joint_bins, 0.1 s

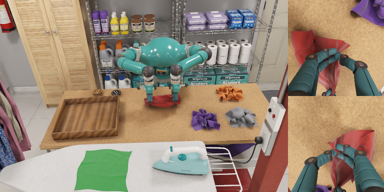R joints 133 49 -84 69 107 -95 -133, 608 -102 80, -1 0 -100, -100 -5 1, 0, tips 0 -5 142, 12 7 145, -12 7 145. L joints 141 44 -97 67 -64 89 54, 604 68 82, 0 1 -100, 100 7 0, 0, tips 0 5 142, 12 -6 144, -12 -6 145. Torso joints 332. Base. Camera 1967 -32 1102, -81 -6 -58, -4 100 -5

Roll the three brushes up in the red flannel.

130 133 130 137 128 128 133 0 128 128 128 128 128 128 128 128 128 132 132 129 137 128 127 134 0 128 128 128 128 128 128 128 128 128 128 128 128 128
